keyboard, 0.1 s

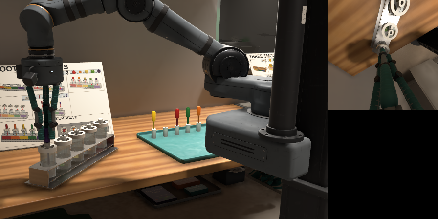R -302 309 1016, 2 100 0, 77 -1 64, 15. Base. Camera 445, 0 23 97, 100 -2 0

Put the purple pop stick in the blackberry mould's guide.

> z13
